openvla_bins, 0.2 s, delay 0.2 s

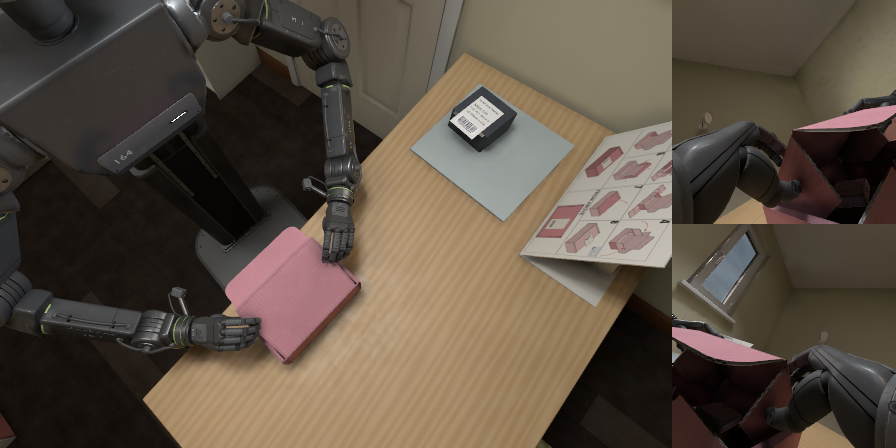R -176 203 765, 86 1 50, 50 -8 -86, 34, tips 13 17 104, 18 64 105, 3 63 105, -10 61 102, -23 63 92. L -22 67 803, -20 95 24, -11 -26 96, 26, tips 12 -20 104, 18 -59 106, 3 -59 105, -10 -54 102, -23 -56 92. Base. Camera 1669, -8 -35 -93

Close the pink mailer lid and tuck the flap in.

128 129 132 122 134 126 67 128 125 129 128 128 128 128 128 128 128 127 128 128 126 128 127 128 131 122 134 126 94 127 131 129 128 124 128 128 126 129 128 120 128 128 121 128 128 128 128
